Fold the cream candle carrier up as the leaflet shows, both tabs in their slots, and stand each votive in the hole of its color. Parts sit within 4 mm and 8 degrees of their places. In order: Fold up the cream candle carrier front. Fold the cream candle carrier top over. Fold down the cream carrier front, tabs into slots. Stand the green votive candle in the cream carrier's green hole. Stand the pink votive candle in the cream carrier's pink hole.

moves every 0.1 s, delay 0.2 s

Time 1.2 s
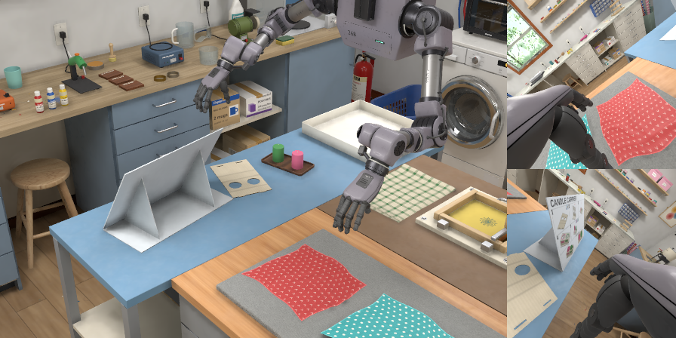C529 R470748817500600500424500435096t515488623i526605624m505606625r484606622l460602603e532695903 L573748627500600500576500565096t515512623i526395624m505394625r484394622l460398603e639722704

hold
Rm500498500
Rm500481499r501490501l500498501
Rm500456485r504458494l505476507
Rm500445462r505437467l511447495
Ri500499500m500460457r503450447l512441467
Rm500484470r501479455l507463454
Rm500496488l501491467
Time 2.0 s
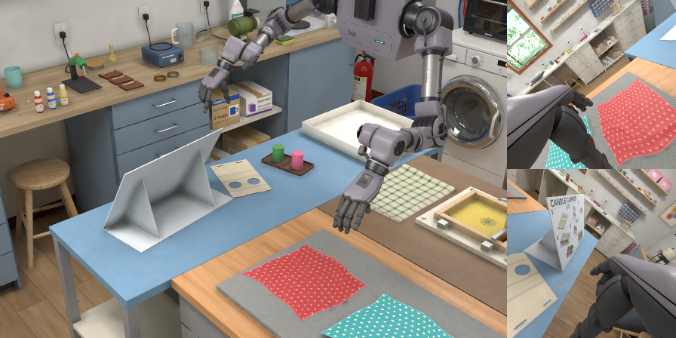C529 R470748818500600500424500435073t515488623i526605625m505547590r489542589l472547596e532695903 L573748627500600500576500565096t515512623i526395624m505394625r484394622l460398603e639722704

Ri500501500m500499494r500501493l499502485
Rm500500495l500501494
Lt507496501i500497499m500499500
Lt537474501i501491496m500491499r500496499
Rl500500499 Lt557443487i503475486m500478495r499486495l499495497
